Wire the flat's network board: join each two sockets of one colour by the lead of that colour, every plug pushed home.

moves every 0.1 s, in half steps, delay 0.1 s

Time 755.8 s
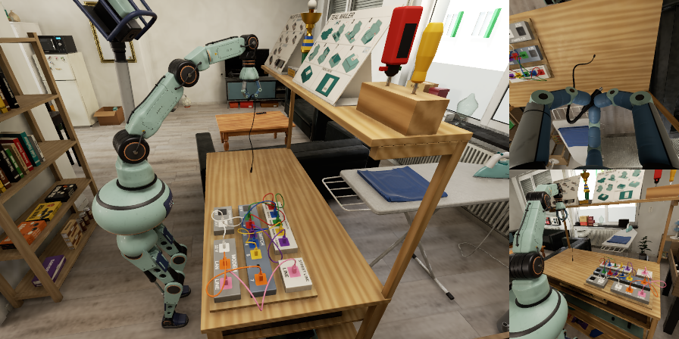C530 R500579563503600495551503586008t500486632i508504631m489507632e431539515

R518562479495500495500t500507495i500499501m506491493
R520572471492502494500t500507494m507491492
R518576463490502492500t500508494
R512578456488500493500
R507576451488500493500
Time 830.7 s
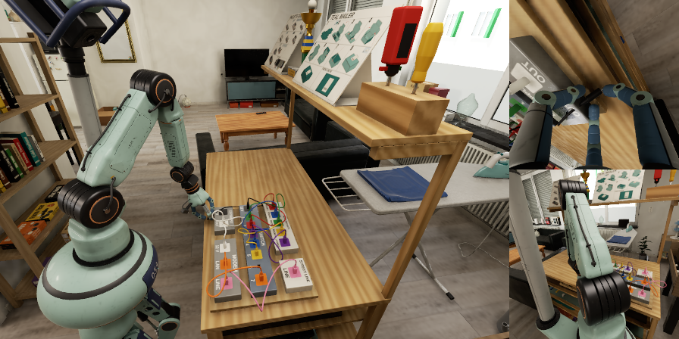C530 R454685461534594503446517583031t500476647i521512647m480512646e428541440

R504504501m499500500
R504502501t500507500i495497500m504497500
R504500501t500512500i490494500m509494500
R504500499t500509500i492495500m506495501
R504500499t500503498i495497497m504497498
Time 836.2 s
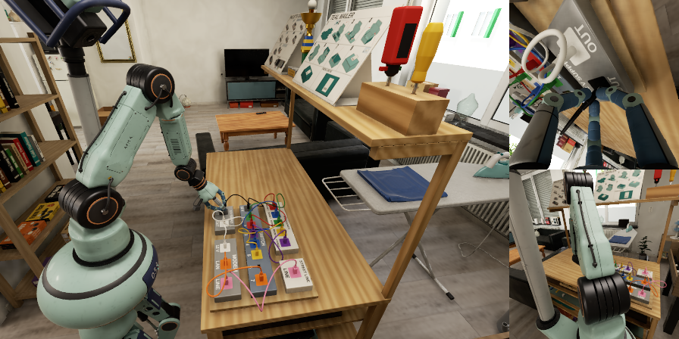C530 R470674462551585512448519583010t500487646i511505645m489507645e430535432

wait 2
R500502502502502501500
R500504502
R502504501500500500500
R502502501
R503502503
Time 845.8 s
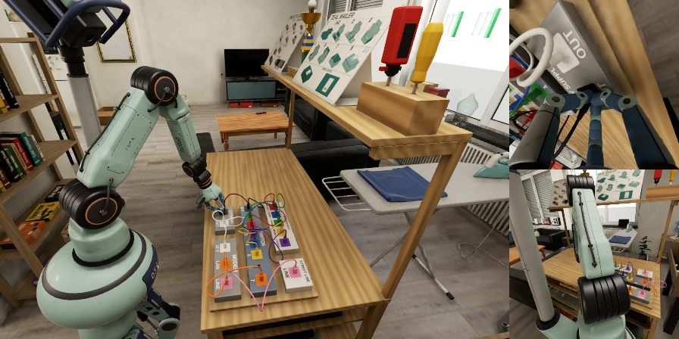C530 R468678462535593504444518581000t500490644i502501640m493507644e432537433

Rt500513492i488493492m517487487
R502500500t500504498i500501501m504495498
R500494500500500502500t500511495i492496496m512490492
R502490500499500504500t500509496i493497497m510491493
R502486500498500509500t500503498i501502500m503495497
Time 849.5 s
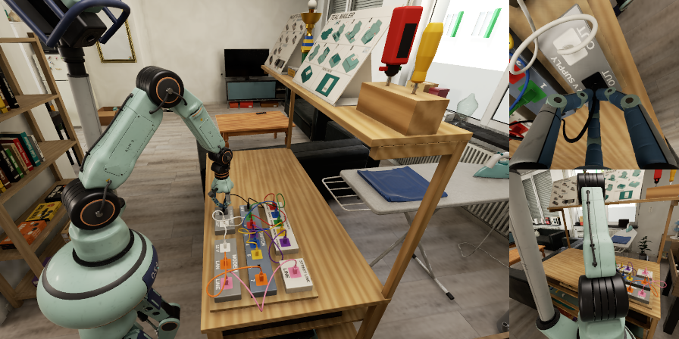C530 R472671463500600500439500579003t500490646i509506646m494504646e439536425

Rt500515492
Rt500516491i480487486m518490487
Rm519490487
Ri479487485
Rt500519489i476485482m522488484
R500506500t500523485i472482476m526486478
R500512502i471482475m527485477
R500516502
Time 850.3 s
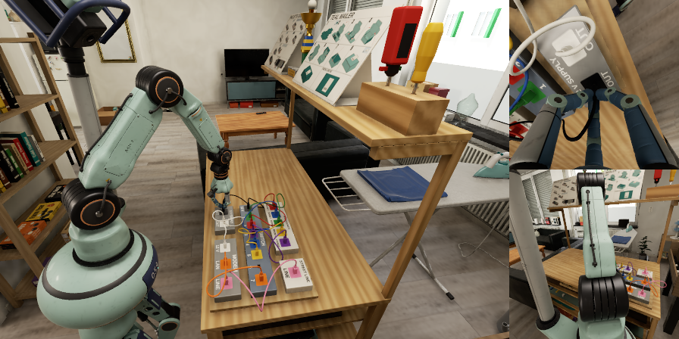C530 R471671463500600500439500579001t500491646i509506646m494503645e439536425

Ri472481476m526486478
R500516500t500523485i471482476m527485477
R502518500
R502518500
R500518500
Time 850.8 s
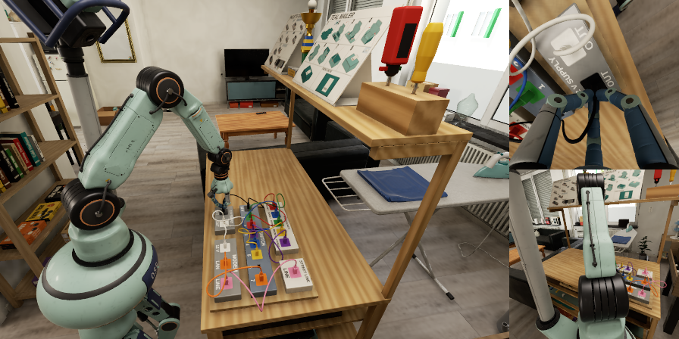C530 R471673463500600500439500579001t500491645i508507646m494503645e439537426

R500514500
R500516500
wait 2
R500504500t500512493i484490490m515492490
R500506500t500501500i499500500m501500500
R500504500t500498500i502501500m498501500
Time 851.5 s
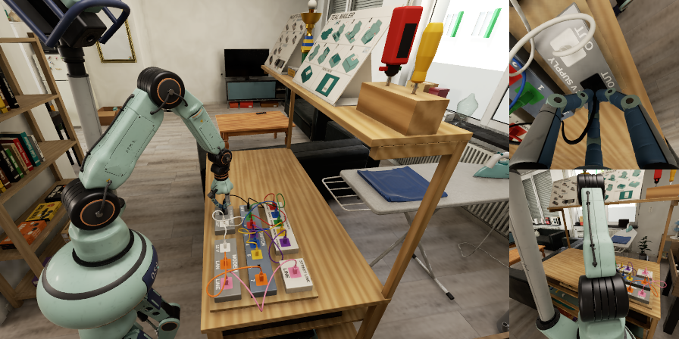C530 R471672463500600500439500579004t500490646i509507646m493503646e439537426

R500500500t500500499i500500499m500500499
R500492502t500498499i501501499m499500499
R500484502t500500499i499500500m500500499
R499478502t500490500i509504500m490506500
R499472502t500492501i507503500m491505501
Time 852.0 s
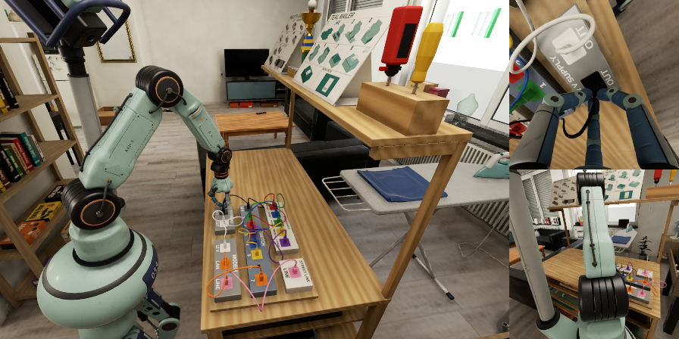C530 R471669463500600500439500579010t500486645i511508646m490505645e438535424

R500466502t500490501i509504500m489507501
R500462500t500494501i506502501
R500458500m495504501
R500456500m497502501
R500460500t500499500i501501500
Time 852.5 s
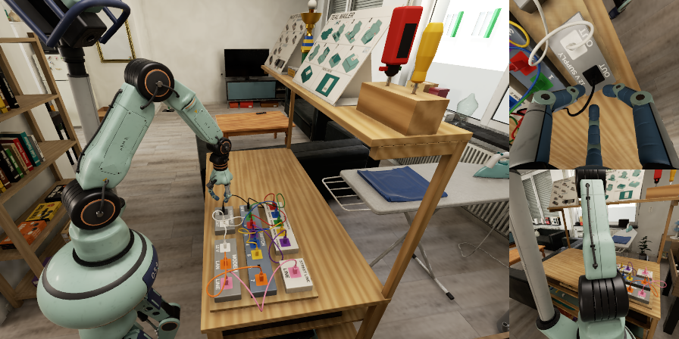C530 R471659464500600500439500579032t500476647i521512647m479512646e433530420

R500464500
R500472500
R500480500
R500490500
hold
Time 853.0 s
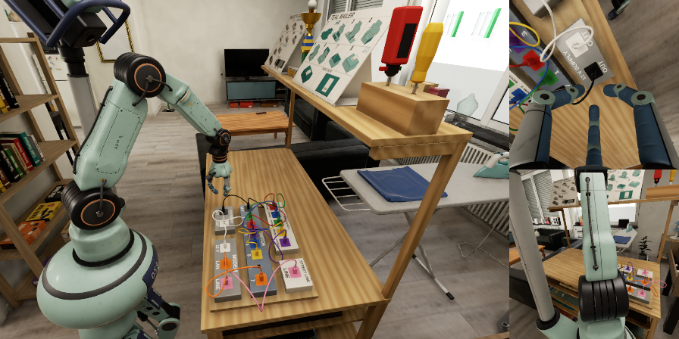C530 R471652464500600500439500579033t500475647i521513646m479512647e430527417

hold
R494494501t500495500i505502500m495503500
R488488501t500494500i506503500
R479482499t500493500i507504500m494504500
R473476500t500495500m495503500
R465468500t500495500i505503500m495503500
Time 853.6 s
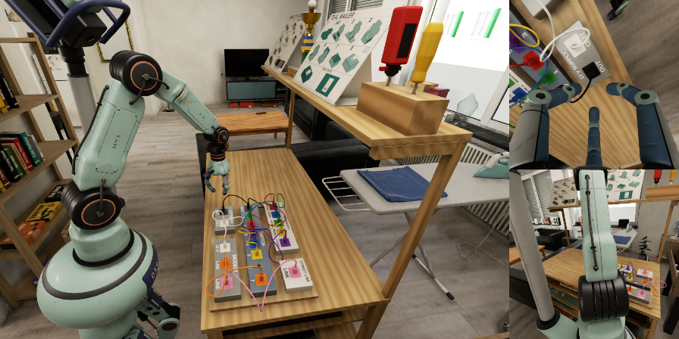C530 R468649464500600500439500579047t500468647i527516646m473516647e426525415

R459464501t500495500i505503500m495503500
R453464501t500495500i505503500m495503500
R451468501t500495500i504503500m495503500
R453478501t500495500i504502500m496502500
R455486500t500495500i505502500m495502500
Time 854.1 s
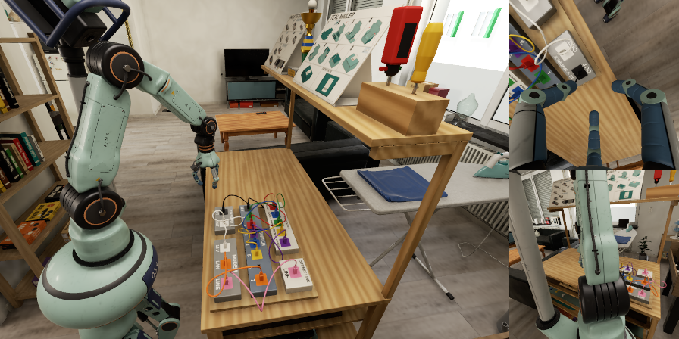C530 R456640464501600500439500579062t500461647i534520647m466520647e417519409

R457492502t500495500i505502500m496502500
R464496502t500495500i505503500m495503500
R471500501t500495500i504503500m496503500
R478500501t500495500i504503500m495503500
R486500501t500495500i504503500m495503500
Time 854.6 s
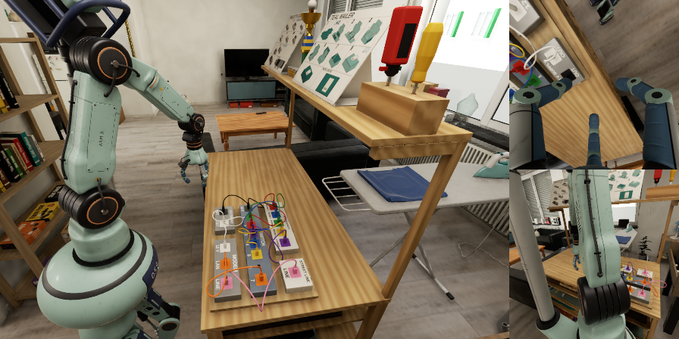C530 R446638464501600500439500579077t500453647i540523647m460523647e413518406

R492500500m497502500
R496500499i502501500
hold
hold
hold
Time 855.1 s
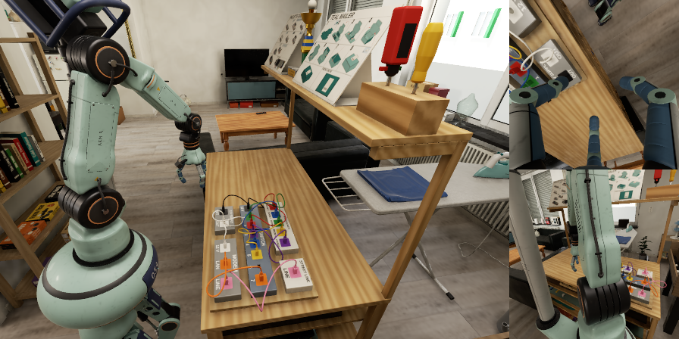C530 R445638464500600500439500579085t500449647i544525647m456525647e413517406

hold
hold
hold
hold
hold
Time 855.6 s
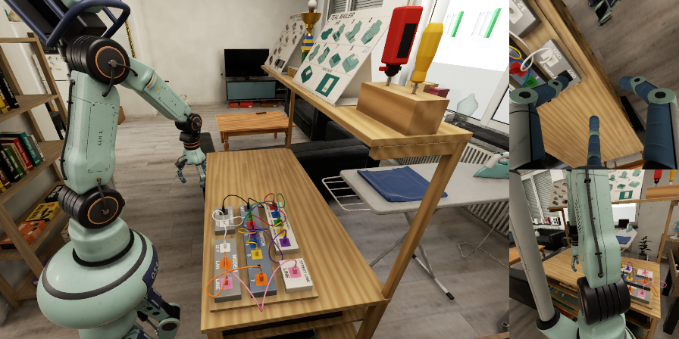C530 R445638464500600500439500579085t500449647i544525647m456525647e413517406

hold
hold
hold
hold
hold
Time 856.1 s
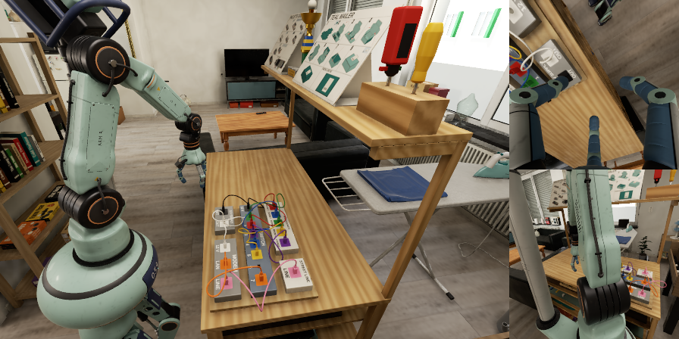C530 R445638464500600500439500579085t500449647i544525647m456525647e413517406

done
